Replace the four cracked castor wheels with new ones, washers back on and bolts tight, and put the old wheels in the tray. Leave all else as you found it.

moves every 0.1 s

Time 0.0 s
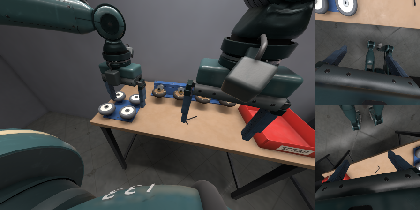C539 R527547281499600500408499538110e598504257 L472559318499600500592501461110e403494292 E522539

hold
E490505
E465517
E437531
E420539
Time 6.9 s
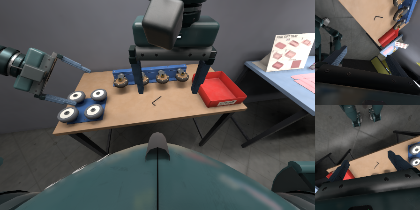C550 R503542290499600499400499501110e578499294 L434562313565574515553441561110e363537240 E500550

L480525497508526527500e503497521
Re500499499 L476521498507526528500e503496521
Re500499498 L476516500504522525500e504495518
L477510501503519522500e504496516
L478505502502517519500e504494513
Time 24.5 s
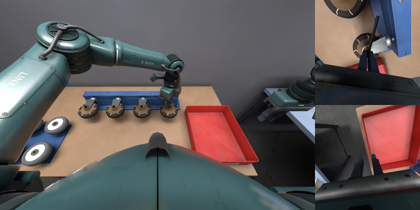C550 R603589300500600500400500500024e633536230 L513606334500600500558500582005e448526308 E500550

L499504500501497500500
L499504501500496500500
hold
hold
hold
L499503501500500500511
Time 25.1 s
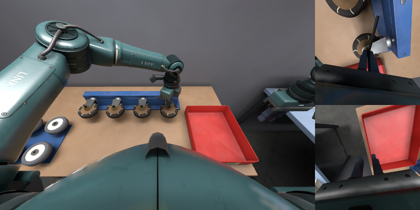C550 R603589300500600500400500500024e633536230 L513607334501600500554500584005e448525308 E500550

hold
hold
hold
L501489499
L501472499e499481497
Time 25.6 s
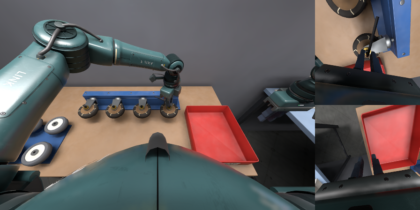C550 R603589299500600500400500500024e633536230 L513604334500600500554500584016e447525307 E500550

L499470512500500501484
L498486534
L493508541500500500500
L482525531
L474525514
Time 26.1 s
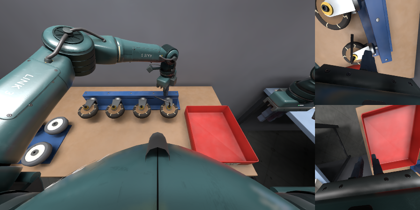C550 R603589299500600500400500500024e632536229 L508605348500600499554501584000e449527307 E500550

L474514498
L479504486
L482501481
L485500478500501500500
L488500474500504500500
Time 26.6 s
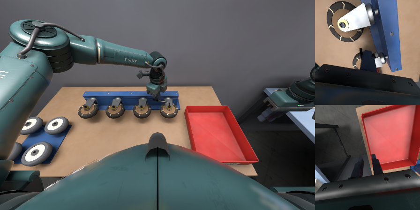C550 R603589299500600500400500500024e633536230 L498607340500600500556500583000e436525308 E500550

L496500469500506501500
L506501463499506501500e498488497
L519500463499506500500
L533500467500506500500
L543500479500506500500
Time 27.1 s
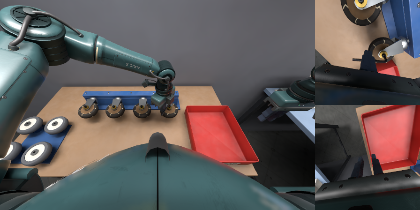C550 R604589299500600500400500500024e633536230 L507606322500600501565500576000e438520307 E500550

L548500495499506500500
L546500513499506500500
L537500528500507500500
L522499539501507499500
L503499546501506499500
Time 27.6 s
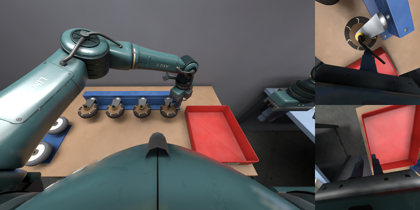C550 R603589299500600500400500500024e632536230 L525606334500600500574500568000e459528306 E500550

L483500542501506500500
L466500531500506500500
L457499514500506500500
L454500494501506500500e453484504
L463500476501506500500
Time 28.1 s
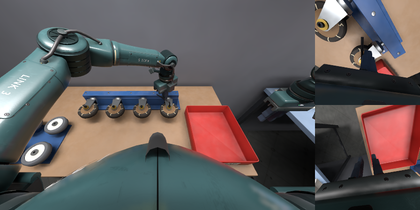C550 R603589299500600500400500500024e633536230 L506606342500600501581500559000e446528308 E500550

L477500461500506500500
L496500455499506500500
L515500457499506501500
L532500468499506501500
L543500485500506500500
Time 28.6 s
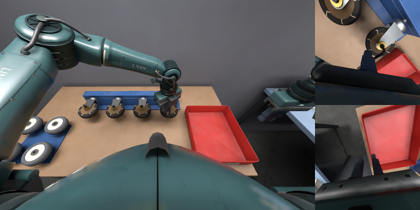C550 R603589299500600500400500500024e633536230 L512606322500600500587500549000e441523308 E500550

L545500504500506500500
L538500523500506500500
L525500537500506500500
L506500545500506499500
L486499543500506499500
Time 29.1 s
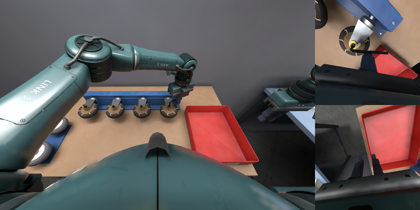C550 R603589299500600500400500500024e632536230 L524606338500600500592500539000e459531306 E500550

L468499534501506500500
L457499517501506500500e466493506
L455499497500506500500e455485504
L462500478500506500500
L474500463500506500500
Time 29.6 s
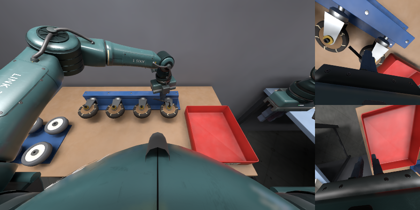C550 R604589299500600500400500500024e633536230 L504606338500600500596500528000e442527308 E500550

L493500456500506500500
L512501456500506501500
L530501466499506501500
L542500482499506500500
L544500502500506500500
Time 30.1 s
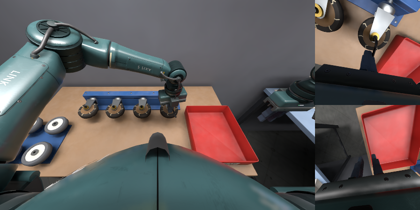C550 R603589299500600500400500500024e633536230 L516606322500600500599500516000e445525308 E500550

L540500521500507500500
L527499535500507500500
L509499544500506499500
L489499544500506499500
L471500535501506500500
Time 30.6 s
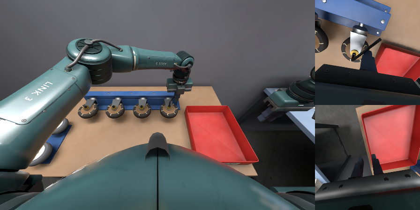C550 R603589299500600500400500500024e632536230 L522606341500600499600500504000e459533306 E500550

L459499520501506500500
L454500500501506500500e454489505
L459500481500506500500e454484502
L471500465500506500500
L491500457500506500500
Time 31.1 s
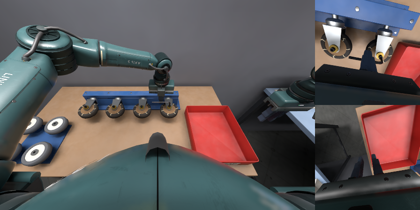C550 R604589299500600500400500500024e633536230 L502606334500600501600500493000e437527308 E500550

L510500456499506501500
L527500464499506501500
L541500479500506500500
L545500498500506500500
L542500518499506500500
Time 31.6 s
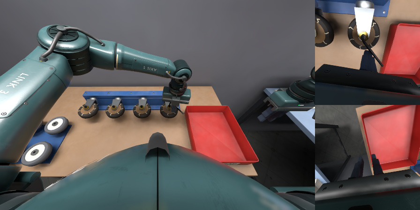C550 R603589299500600500400500500024e633536230 L520605324499600500598501481000e448527308 E500550

L529500533500506500500
L512499543500507499500
L496499542500507499500
L485500533501506500500
L487498517501504500500
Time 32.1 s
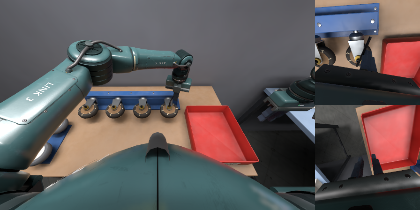C550 R603589299500600500400500500024e633536230 L522605343500600500595500470000e459534306 E500550

L498496500
L505488490
L503477490
L491476489498500501522
L476488483494500502500e476486502
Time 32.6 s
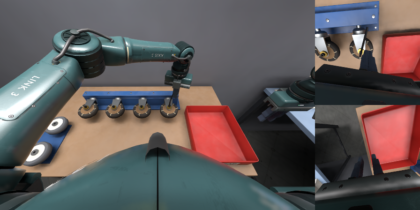C550 R603589299500600500400500500024e632536230 L520597338499600498595500469003e455528307 E500550

L475497484494500502500
L486500492
hold
L500500499499500500500
hold
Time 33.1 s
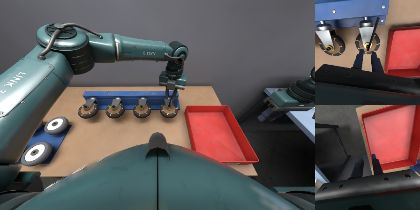C550 R603589299500600500400500500024e632536230 L514596334498600493595500469022e448526308 E500550

hold
hold
hold
L501508501501503500500
L502516502501504500500
L501520501501503500500
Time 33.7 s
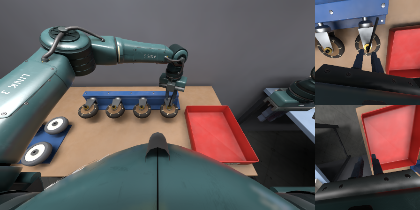C550 R603589299500600500400500500024e633536230 L515600335497600494594500466022e449528308 E500550

L500519500
L500513500
L500506500
hold
hold
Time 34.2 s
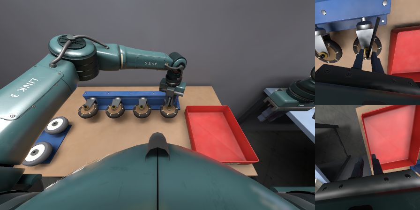C550 R603589299500600500400500500024e633536230 L515606335497600495594501465022e450531308 E500550

L500500500500500500478
hold
hold
hold
hold
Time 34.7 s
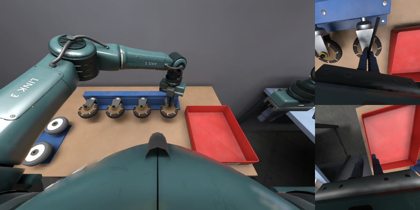C550 R603589299500600500400500500024e633536230 L515606335497600495594501465005e450531308 E500550

hold
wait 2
L500496500503500499500
L498490500506498498500
L487482500504492498500
L474478499501486499500
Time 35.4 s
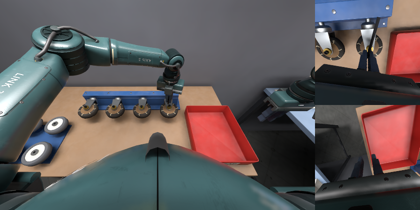C550 R603589299500600500400500500024e632536230 L511600335500600500596500473005e445527308 E500550

L462486499500482500500
L454497500499481500500
L451502500499481500500e457492493
L450502499500482500500
L451501499500482500500
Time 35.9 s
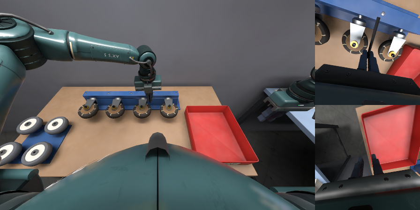C550 R603589299500600500400500500024e633536230 L486599334500600501600500507005e423521305 E500550

L454502500499479500500
L472501500499466500500
L490500500500452501500e495492496
L500500500500446501500e504490499
L502500500500449500500
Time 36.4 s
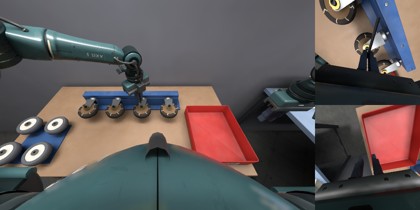C550 R603589299500600500400500500024e632536230 L476599334499600500566500575005e413519302 E500550

L500500500500468499500
L500500500500489499500
hold
hold
L499508500498501497500
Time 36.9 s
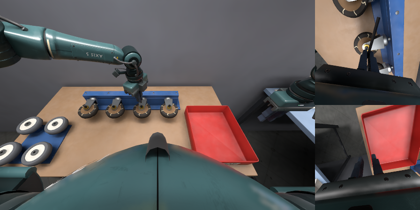C550 R603589299500600500400500500024e632536230 L476599334501600500551500586005e413518301 E500550

L499516499496501494500
L499517499496501493500
L500511500497500494500
L500506501498500496500
L500504501499500499500
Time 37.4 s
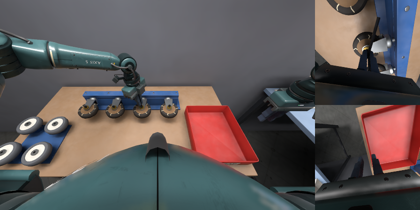C550 R603589299500600500400500500024e633536230 L476606334511599494552500586005e409525301 E500550

L498502501500498500500
L497501501501497501500
L498501499506501502500
L499501498510505504500
L501502500502501507500
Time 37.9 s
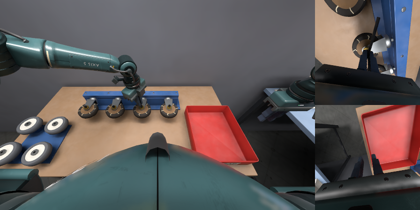C550 R603589300500600500400500500024e633536230 L475606334507600502553494585005e409523301 E500550

L502502502493496509500
L501503502496500506500
L500502500503507501500
L500502500505503499500
L500502500502497500500
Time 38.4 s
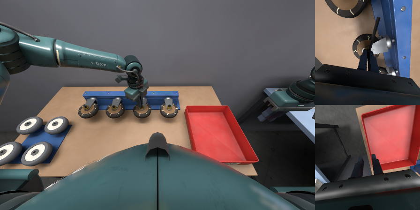C550 R603589300500600500400500500024e633536230 L476607334500600500554500584005e414523303 E500550

L500502501500496501500e504497501
hold
hold
hold
L500502501500500500511
hold
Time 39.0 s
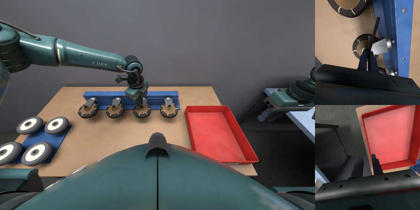C550 R603589300500600500400500500024e633536230 L476607334499600500552501586005e415522303 E500550

hold
R500500500
L500490499
L500472499
L499470512500500499484
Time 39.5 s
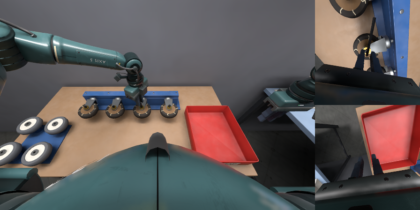C550 R603589299500600500400500500024e633536230 L476602334499600500552500586016e414519302 E500550

L499486533500500499500
L492507541500500500500
L481523531
L474525512
L475514496
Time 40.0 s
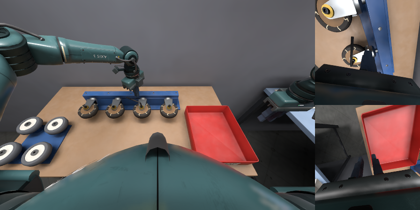C550 R603589299500600500400500500024e633536229 L469606348500600499552501586000e414525303 E500550

L479504486e479494490
L482500481
L486500477500501500500
L489501473500504500500
L497500469500506500500
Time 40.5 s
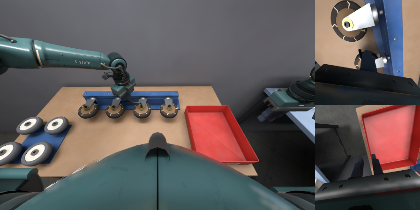C550 R604589299500600500400500500024e633536230 L460607338500600500554500584000e403522298 E500550

L507500463500506501500
L520500464499506501500
L533500470499506500500
L544501482500506500500e532496516
L549501497500506500500e542498519
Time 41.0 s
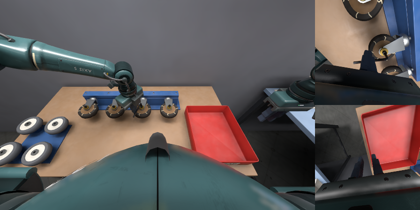C550 R604589299500600500400500500024e633536230 L473607321500600500563500577000e408520300 E500550

L546499514500506500500
L537499529499506500500
L520499539500506499500
L501500545500506499500
L482499541501506499500
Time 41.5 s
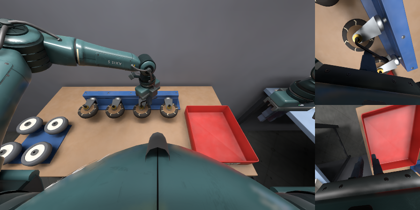C550 R603589299500600500400500500024e632536230 L487606337500600500572501570000e424524306 E500550

L465500530501506500500
L456499513501506500500
L454500492500506500500e462494486
L464500474500507500500
L478500460500507500500
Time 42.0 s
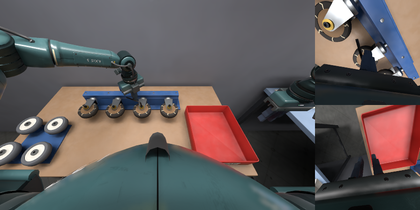C550 R604589299500600500400500500024e633536230 L467606340500600500580500560000e409524301 E500550

L498500456500506501500
L517500458500505501500
L533500470499506500500
L544500486499506500500e535498516
L544500506500506500500
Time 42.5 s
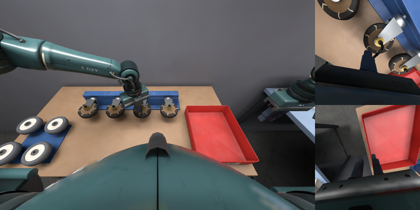C550 R604589299500600500400500500024e633536230 L478606322500600500586500551000e412521302 E500550

L538500525500506500500
L523500538500506500500
L504500544500506500500
L484499542500506499500
L467499532500506499500
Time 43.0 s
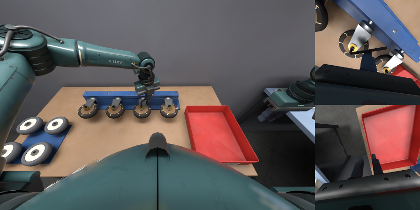C550 R603589299500600500400500500024e632536230 L485606341500600499591501541000e423527306 E500550

L458500515501506500500
L455500495501506500500e462494486
L462499476500507500500e462489483
L475500462500507500500e465491482
L495501456500506501500
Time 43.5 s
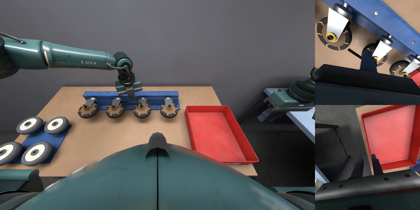C550 R604589299500600500400500500024e633536230 L466606336500600500596500529000e405524299 E500550

L514500457500505501500
L531500468499506501500
L543500484499506500500
L545500503499506500500
L539500522500506500500
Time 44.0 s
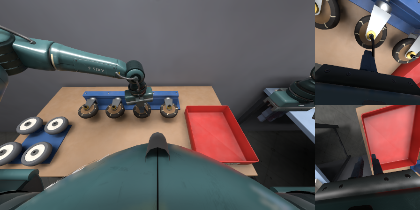C550 R603589299500600500400500500024e633536230 L481606323499600500598501518000e414524303 E500550

L526499536500506499500e531507511
L507499544500506499500e518507506
L487499543501507500500e504507502
L470500535501506500500e489505498
L459500518500506500500
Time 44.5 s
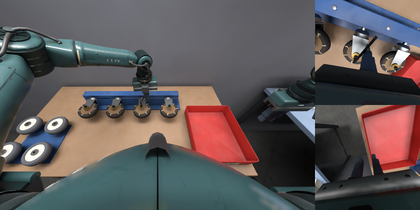C550 R603589299500600500400500500024e632536230 L482606343500600500600500507000e421527306 E500550

L453500498500506500500
L460500479501506500500
L473500464501506500500
L492500457500506500500
L512500456499506500500
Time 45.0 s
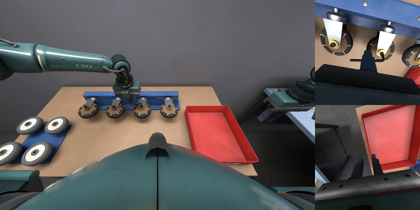C550 R604589299500600500400500500024e633536230 L465606332500600501600500495000e403525298 E500550

L529500466499506501500e513493506
L541500481500506501500e532495515
L545500500500506500500e538499517
L541500519499506500500
L528499535499506500500
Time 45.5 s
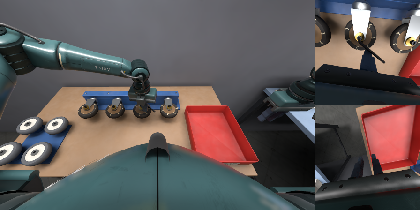C550 R603589299500600500400500500024e633536230 L485606326499600500599501483000e418524305 E500550

L510499544500506499500
L495499542501506499500
L484500532501506500500
L487498516501505500500
L499496499
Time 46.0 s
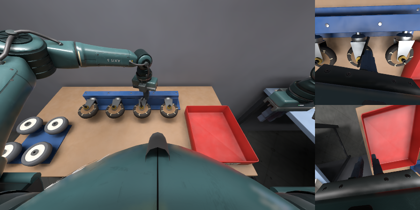C550 R603589299500600500400500500024e633536230 L484605343500600500596500473000e422528306 E500550

L505488490500501500500
L503477490
L491477489498500501522
L476488482494500501500
L475496482494500501500
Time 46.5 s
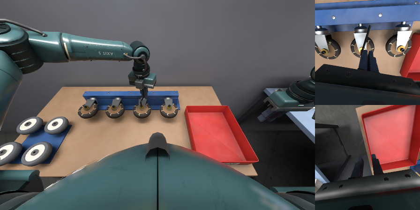C550 R603589299500600500400500500024e632536230 L480597337499600496596500472008e417524304 E500550

L487499490496500501500
hold
hold
L500501501
hold
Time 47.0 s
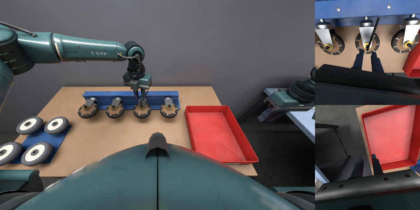C550 R603589299500600500400500500024e633536230 L477597335498600493596500472022e414524303 E500550

hold
hold
L501508501501504500500
L501516501501508500500e504503502
L501519500501506500500e503506502
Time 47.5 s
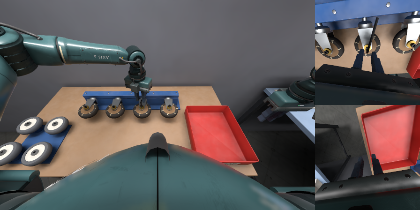C550 R603589299500600500400500500024e633536230 L477601335497600494594500465022e415525304 E500550

L500518500e502508502
L499513499
L499506500
hold
hold
L500500500500500500478
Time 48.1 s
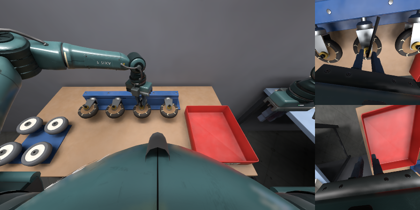C550 R603589299500600500400500500024e633536230 L477606335498600495594500465022e415527304 E500550

hold
hold
hold
hold
hold
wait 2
